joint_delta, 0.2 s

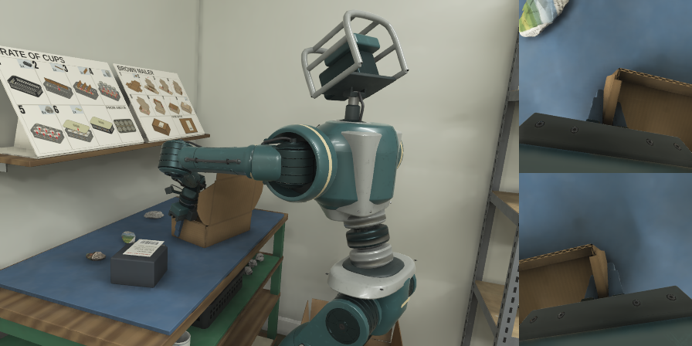R joints 91 18 -121 69 -94 50 53, 607 -119 35, 31 2 -95, 7 -100 0, 9. L joints 87 22 -113 76 -106 57 67, 586 126 36, 32 3 -95, 7 -100 0, 9. Torso joints 361. Base. Camera -435 928 518, 63 -75 -19, -76 -65 6

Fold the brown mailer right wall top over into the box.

R501497494507478488523515 L498503496505484491510498
